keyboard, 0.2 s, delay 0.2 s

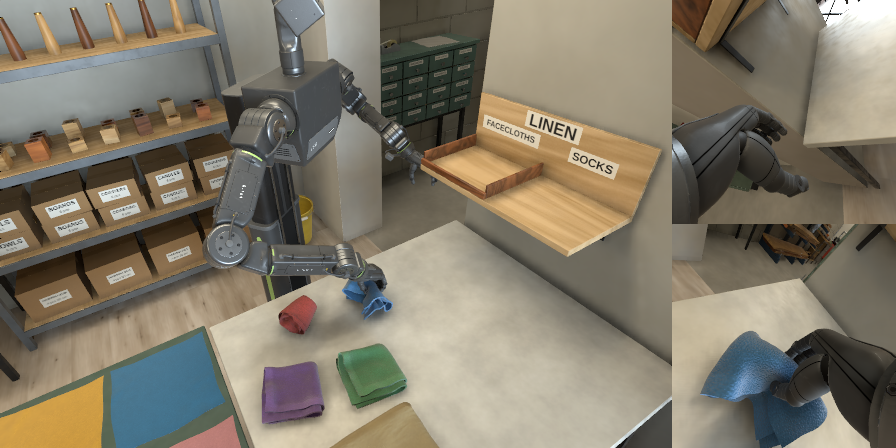R 32 847 843, 0 100 0, 77 0 64, 17, tips 13 28 103, 17 58 105, 3 57 105, -10 55 102, -23 54 92. L 258 750 1268, 12 99 -5, -90 13 43, 60, tips 13 -3 104, 18 -76 105, 3 -75 105, -11 -76 102, -23 -77 91. Base. Camera 907, -4 58 81, 100 8 0

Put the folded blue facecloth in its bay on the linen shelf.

R> r1 x15
